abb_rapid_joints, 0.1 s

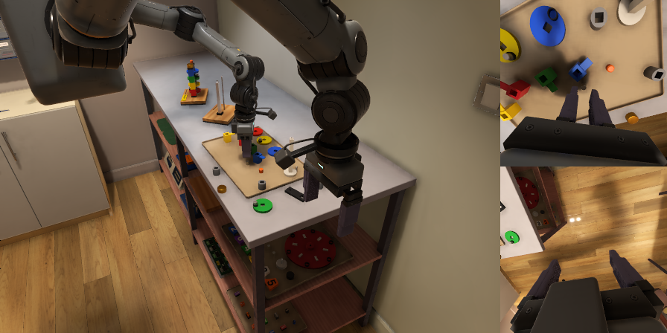R joints -14 124 -18 115 -46 17 120, 346 -524 259, 0 0 -100, 0 -100 0, 94. L joints 71 12 -102 83 -71 -17 -49, 433 24 58, 0 0 -100, -49 -87 0, 23. Torso joints 729. Base. Camera 26 -896 686, 34 75 -57, 90 -43 -3
T_ROB_R: MoveAbsJ [-14.3,124.0,-17.7,114.6,-46.2,17.1,120.4], vmax, fine, tool0;
T_ROB_R: g_MoveTo 94.0;
T_ROB_L: MoveAbsJ [71.0,11.6,-102.1,82.6,-71.4,-16.5,-49.3], vmax, fine, tool0;
T_ROB_L: g_MoveTo 23.4;
Set_torso [728.7];
Set_base [0.0,0.0,0.0];

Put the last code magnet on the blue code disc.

T_ROB_L: MoveAbsJ [69.5,10.9,-103.1,80.1,-69.4,-17.0,-51.2], vmax, fine, tool0;
Set_base [0.0,0.1,0.0];
